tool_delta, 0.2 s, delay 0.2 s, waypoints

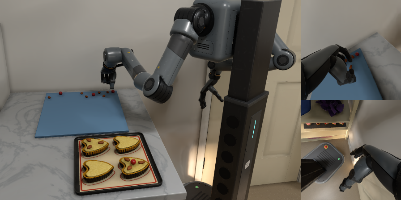R 365 650 1562, 37 84 -39, -75 52 41, 96, tips 17 -13 122, 29 106 123, 6 107 125, -18 107 121. L -182 544 1467, 1 100 0, 37 -1 -93, 11, tips 17 -26 108, 26 -65 109, 6 -43 75, -13 -40 66. Base. Camera 1432, 1 38 92, 100 -4 0

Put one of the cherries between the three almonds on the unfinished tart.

R500500501498500500500 L524432516500500502501t500501500i500501500m500500500r500500499 B501500500
